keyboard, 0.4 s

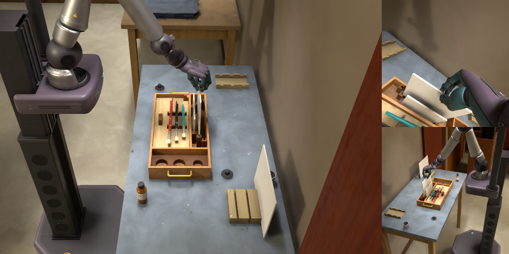R 51 895 1211, 12 99 0, 99 -12 5, 0, tips 15 39 124, 23 54 126, 6 54 125, -10 43 56, -21 40 53. Base. Camera 1108, 1 67 74, 100 -2 0

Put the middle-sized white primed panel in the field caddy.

> a1 f10 w3 x1
